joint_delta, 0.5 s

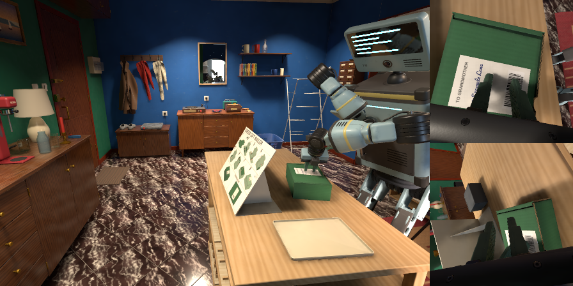R joints 138 -7 -120 130 -82 99 -102, 313 -127 1009, 43 -67 -61, -55 34 -76, 20. L joints 108 7 -107 83 -62 53 -58, 418 -105 913, -27 -43 -86, -85 53 0, 27. Torso joints 462. Base. Camera 1234 716 1351, -35 -90 -28, -93 37 -1

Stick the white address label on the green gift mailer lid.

R501499501500501501500500 L528528528500525551486504 B500500500
